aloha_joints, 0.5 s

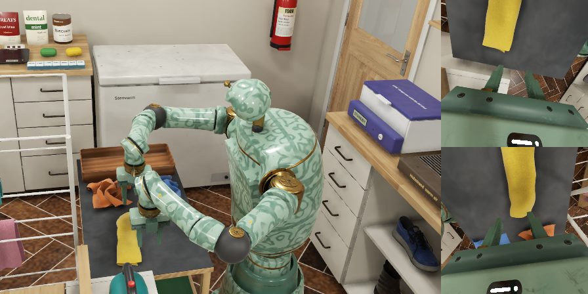R joints 107 12 -83 86 133 -120 25, 524 -12 106, 1 0 -100, 100 1 1, 52. L joints 108 47 -84 105 137 -116 8, 509 205 109, -1 -7 -100, -100 0 1, 46. Torso joints 218. Base. Camera 712 1371 1132, -28 -82 -50, -96 28 8
[1.884, 0.816, -1.472, 1.836, 2.383, -2.025, 0.141, 0.42, 1.863, 0.212, -1.454, 1.500, 2.319, -2.099, 0.428, 0.47, 0.218, 0.000, 0.000, 0.000]

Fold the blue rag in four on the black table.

[1.937, 0.625, -1.532, 1.878, 2.378, -1.985, 0.348, 0.42, 1.859, 0.495, -1.436, 1.775, 2.373, -2.131, 0.442, 0.47, 0.218, 0.000, 0.000, 0.000]
